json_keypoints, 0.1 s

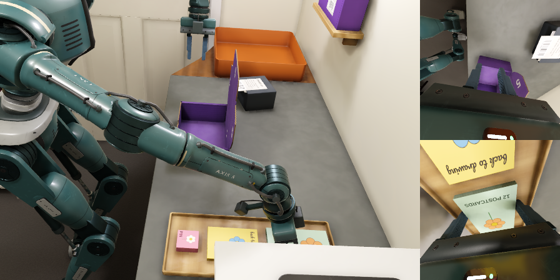R 656 -426 20, 33 -2 -94, 7 100 0, 105. L 446 200 193, -2 -25 -97, 100 -7 0, 36. Base. Camera 399 -955 738, 8 79 -61, 100 -5 7
{"right": {"points": [616.2, -424.3, 133.0, 651.9, -488.6, 19.6, 660.1, -364.3, 20.1]}, "left": {"points": [447.9, 230.1, 309.0, 473.8, 197.7, 193.0, 417.6, 201.5, 193.0]}, "base": [0.0, 0.0, 0.000]}

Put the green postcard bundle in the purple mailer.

{"right": {"points": [616.2, -423.8, 149.5, 652.2, -485.1, 36.1, 659.9, -366.8, 36.6]}}
